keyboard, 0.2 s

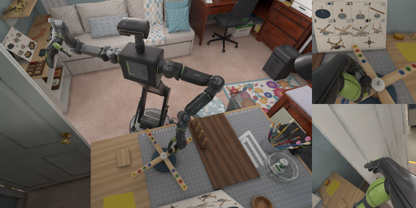R -572 584 769, 55 49 -68, -81 13 -57, 96, tips 15 -12 123, 21 106 124, 4 106 125, -13 107 122, -28 104 102. L 61 968 376, -56 79 -24, -40 -1 92, 13, tips 15 -28 124, 15 -66 125, 6 -45 63, -10 -43 56, -22 -42 51. Base. Camera 1970, -2 80 60, 100 3 0

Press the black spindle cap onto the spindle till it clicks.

L> a9 f1 s3 x13
